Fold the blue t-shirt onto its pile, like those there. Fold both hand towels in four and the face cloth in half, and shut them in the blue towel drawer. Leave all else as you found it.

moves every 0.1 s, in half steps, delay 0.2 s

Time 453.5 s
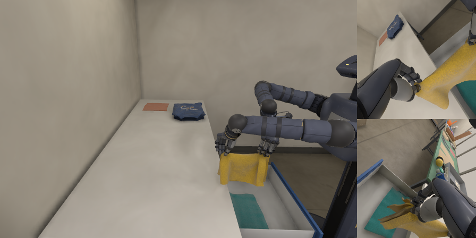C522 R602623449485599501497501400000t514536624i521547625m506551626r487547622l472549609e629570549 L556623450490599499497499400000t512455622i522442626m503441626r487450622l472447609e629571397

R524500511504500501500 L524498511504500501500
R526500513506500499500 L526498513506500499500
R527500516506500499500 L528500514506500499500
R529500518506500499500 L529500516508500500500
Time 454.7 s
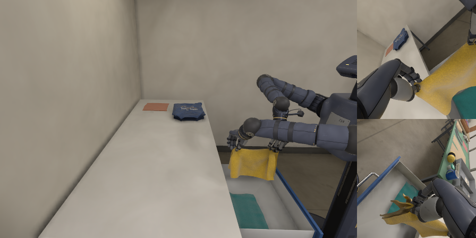C522 R621624462485597517496517402000t514536624i521547625m506551626r487547622l472549609e633561555 L574624463490598517496517402000t512455621i522442626m503441627r487450622l472448610e635570382

R533516541516500499500 L531516539516500499500
R529518540517500497500 L529520540516500499500
R521520537516500499500e507486505 L523520537516500499500
R518520534515500499500 L516520534516500499500
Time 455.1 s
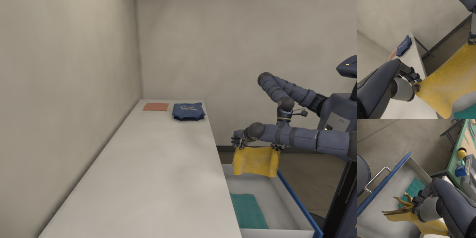C522 R627628471485595529497529404000t514536624i521547625m506551626r487547622l472549609e635558558 L581628472490595528497528404000t512454621i522442626m503441627r487449622l472448609e635575379

R512518531515500499500 L512520531515500499500
R508518530515500499500 L508518530512500500500
R507518528513500498500 L506518530512500500500
R507518526510500500500 L505518525512500500500
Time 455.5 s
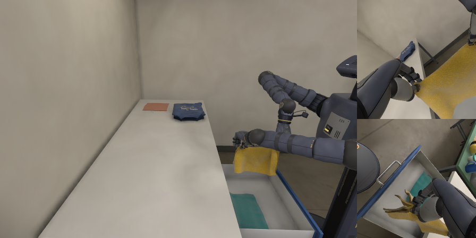C522 R630632478486591539497539408000t514537624i521547625m506551626r487547622l472549609e636557558 L583632479491592538497538408000t512454621i522442626m503441627r487449622l472448609e634581379

R506518524510500500500 L506518524510500500500
R504516521510500500500 L504518521510500500500
R504516519508500500500 L502516519508500500500
R503516517508500500500 L503516517508500500500
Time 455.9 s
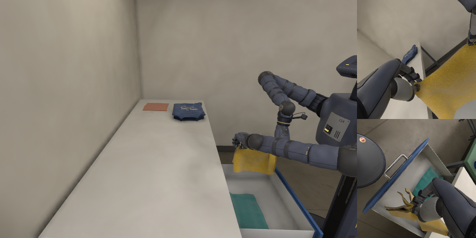C522 R631635484486588545497545411000t514537624i521547625m506551626r487547622l472549609e636557559 L584635485491589545497545411000t512454621i522442626m503440627r487449622l472448609e633588381

R501514515506500499500 L501512515508500500500
R502510511506500499500 L500510510
L501506506502500500500
R502502502
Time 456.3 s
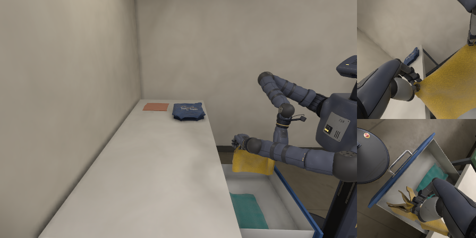C522 R632638487486586550497550413000t514537624i521547625m506551626r487547622l472549609e636558559 L585638488492586550497549413000t512454621i522442626m503440627r487449622l472448609e633593382

hold
hold
hold
hold
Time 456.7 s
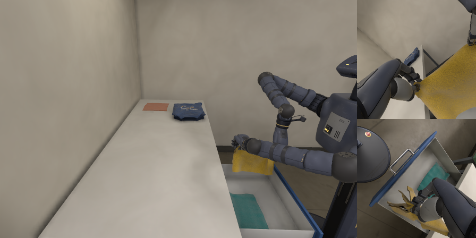C522 R632639487486585550497550414000t514537624i521547625m506551626r487547622l472549609e636558559 L585639488491586550497550413000t512454621i522442626m503440627r487449622l472448609e633594382

hold
hold
hold
hold
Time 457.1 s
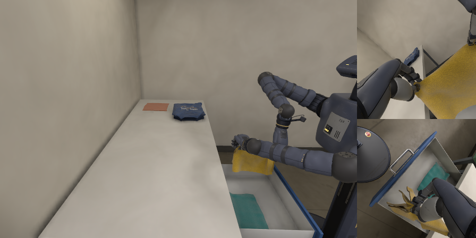C522 R632639487486585550497550414000t514537624i521547625m506551626r487547622l472549609e636558559 L585639488491586550497550413000t512454621i522441626m503440627r487449622l472448609e633594382

hold
hold
hold
hold
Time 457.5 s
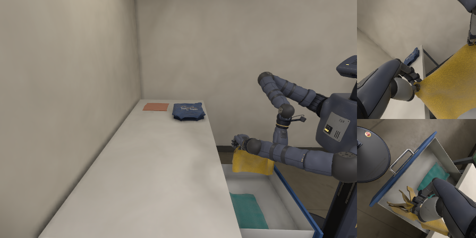C522 R632639487486585550497550414000t514537624i521547625m506551626r487547622l472549609e636558559 L585639488491586550497550413000t512454621i522441626m503440627r487449622l472448609e633594382

hold
hold
hold
R500494510498502500500 L498494510
R498490520496502499500e515492527 L498490520498500502500
